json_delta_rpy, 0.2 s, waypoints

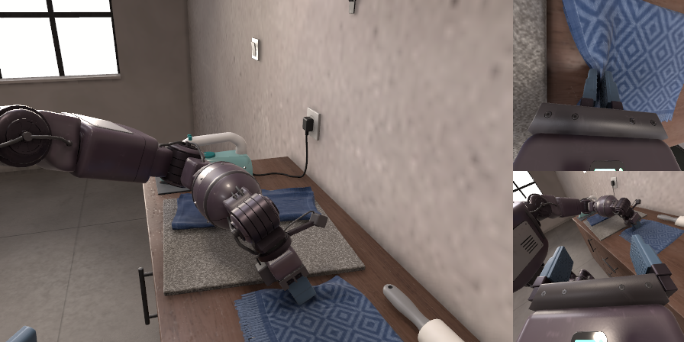R 537 -61 1164, -25 97 -7, 97 24 -8, 94. L 623 425 890, 49 18 -85, 63 -75 21, 10. Camera 832 -159 1395, -43 81 -39, 88 47 1

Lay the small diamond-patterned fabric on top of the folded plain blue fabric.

{"right": {"position": {"x": -0.2, "y": 0.1, "z": 0.4}}, "left": {"position": {"x": -6.3, "y": 8.9, "z": 19.0}, "rotation": {"roll": 2.2, "pitch": 2.5, "yaw": -0.5}, "grip": 0.06}}
